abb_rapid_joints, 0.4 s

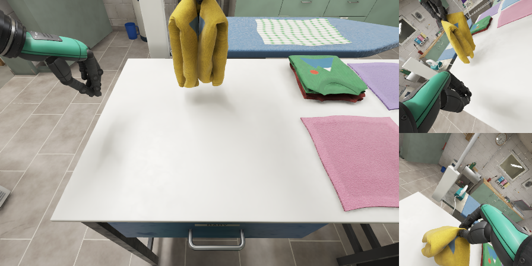R joints 112 19 -76 83 59 -88 59, 606 -2 1170, 17 -1 -99, 99 2 17, 0, tips 16 39 125, 23 52 126, 9 52 127, -12 47 121, -27 49 110. L joints 60 74 -38 117 93 -66 -9, 480 233 1024, 6 -5 -100, -69 72 -8, 0, tips 15 -43 123, 22 -52 126, 4 -49 125, -13 -51 121, -28 -53 109. Torso joints 235. Base. Head 0 42. Camera 142 0 1281, 64 0 -76, 0 -100 0
T_ROB_R: MoveAbsJ [111.7,19.1,-75.8,82.7,59.3,-87.8,58.9], vmax, fine, tool0;
T_ROB_R: g_MoveTo 0.0;
T_ROB_R: Set_thumb [16.2,38.7,125.2];
T_ROB_R: Set_index [22.9,51.9,126.2];
T_ROB_R: Set_middle [8.6,51.8,126.5];
T_ROB_R: Set_ring [-12.5,47.0,121.4];
T_ROB_R: Set_little [-27.2,49.0,109.5];
T_ROB_L: MoveAbsJ [59.9,74.0,-38.0,116.8,93.4,-66.4,-8.6], vmax, fine, tool0;
T_ROB_L: g_MoveTo 0.0;
T_ROB_L: Set_thumb [14.6,-43.2,122.5];
T_ROB_L: Set_index [22.1,-51.8,126.1];
T_ROB_L: Set_middle [4.4,-49.3,124.9];
T_ROB_L: Set_ring [-13.0,-50.8,121.2];
T_ROB_L: Set_little [-27.9,-53.1,109.3];
Set_torso [234.5];
Set_base [0.0,0.0,0.0];
Set_head [-0.1,42.0];

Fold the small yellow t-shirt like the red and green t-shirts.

T_ROB_R: MoveAbsJ [112.6,25.4,-74.1,86.8,61.1,-88.4,56.4], vmax, fine, tool0;
T_ROB_R: Set_thumb [20.9,79.5,102.6];
T_ROB_R: Set_index [18.2,28.9,114.9];
T_ROB_R: Set_middle [5.5,38.7,119.6];
T_ROB_R: Set_ring [-12.5,47.1,121.8];
T_ROB_R: Set_little [-27.5,49.4,109.5];
T_ROB_L: MoveAbsJ [59.8,74.0,-38.0,116.8,93.4,-66.3,-8.7], vmax, fine, tool0;
T_ROB_L: Set_thumb [14.6,-45.1,122.0];
T_ROB_L: Set_index [22.3,-50.3,125.7];
T_ROB_L: Set_middle [4.4,-49.4,125.0];
T_ROB_L: Set_ring [-13.0,-50.9,121.2];
T_ROB_L: Set_little [-27.9,-53.3,109.4];
